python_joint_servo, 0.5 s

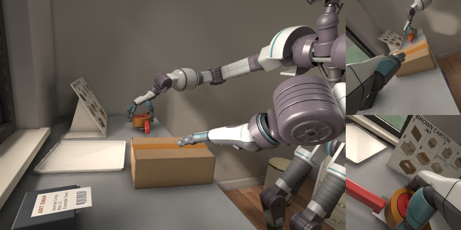R joints 60 65 -43 95 48 -55 38, 753 -501 844, 0 0 -100, 99 -15 0, 103, tips 21 -3 153, 30 123 156, 5 118 155. L joints 82 63 -65 96 110 -53 -52, 712 276 922, 6 -16 -99, -33 93 -17, 35, tips 72 -128 92, 38 -177 120, 6 -190 126. Torso joints 467. Base. Camera 972 653 1177, -32 -91 -25, -95 32 7
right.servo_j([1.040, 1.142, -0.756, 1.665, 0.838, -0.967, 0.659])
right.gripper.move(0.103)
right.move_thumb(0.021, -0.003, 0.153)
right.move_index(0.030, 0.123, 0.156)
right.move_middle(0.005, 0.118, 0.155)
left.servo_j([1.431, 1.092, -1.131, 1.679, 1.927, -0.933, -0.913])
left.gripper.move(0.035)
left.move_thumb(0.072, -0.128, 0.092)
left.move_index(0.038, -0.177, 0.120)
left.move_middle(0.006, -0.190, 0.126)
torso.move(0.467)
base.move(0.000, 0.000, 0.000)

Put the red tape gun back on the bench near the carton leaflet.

right.servo_j([1.036, 1.118, -0.783, 1.635, 0.776, -0.966, 0.737])
right.gripper.move(0.087)
right.move_thumb(0.022, 0.029, 0.154)
right.move_index(0.029, 0.106, 0.159)
right.move_middle(0.006, 0.107, 0.155)
left.servo_j([1.430, 1.092, -1.131, 1.678, 1.928, -0.933, -0.915])
left.move_middle(0.006, -0.189, 0.126)
